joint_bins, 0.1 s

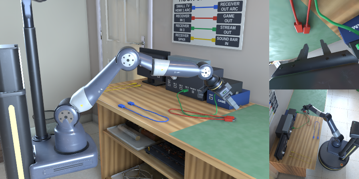R joints 22 53 42 2 43 -4, 764 -274 65, 63 -22 -74, 32 95 -1, 44. Torso joints 275. Base. Camera -114 -1179 478, 38 89 -27, 92 -40 -1

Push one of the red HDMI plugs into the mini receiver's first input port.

128 131 124 122 131 136 69 128 128 128 128
